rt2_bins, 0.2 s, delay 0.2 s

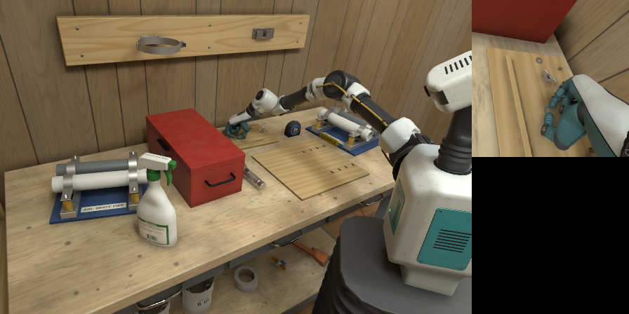R 615 -517 5, 0 1 -100, 100 4 0, 3, tips 18 33 106, 18 58 108, 6 44 67, -10 40 59, -21 40 54. Base. Camera 339 651 666, 19 -83 -53, -96 -27 8

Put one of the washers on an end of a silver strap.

0 127 129 147 128 128 128 254 129 129 128 128 128 128 128 129 128 128 128 128 128 128 128 128 128 128
